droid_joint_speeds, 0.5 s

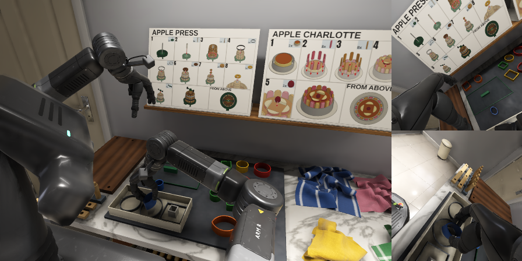R joints 80 7 -73 86 81 -78 -15, 430 107 935, 3 -18 -98, -1 98 -18, 28, tips 14 24 124, 24 68 125, 6 68 125, -10 43 55, -22 42 51. L joints 112 32 -71 84 74 -97 49, 554 153 1205, 0 0 -100, -100 0 0, 96, tips 15 12 123, 23 -106 124, 6 -106 125, -10 -40 66, -21 -39 60. Torso joints 270. Base. Camera -76 -231 1505, 83 27 -48, 30 -95 -2

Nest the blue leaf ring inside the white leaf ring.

[-0.22, 0.21, 0.12, 0.18, 0.00, 0.28, -0.12, 0.86, 0.000, 0.000, 0.000, 0.000, 0.000, 0.000, 0.000, 0.000, 0.000, 0.000, 0.000, 0.000, 0.000, 0.000, 0.000, 0.00, 0.00, 0.00, 0.00, 0.00, 0.00, 0.00, 0.00, 0.000, 0.000, 0.000, 0.000, 0.000, 0.000, 0.000, 0.000, 0.000, 0.000, 0.000, 0.000, 0.000, 0.000, 0.000, 0.000, 0.000, 0.000, 0.000]
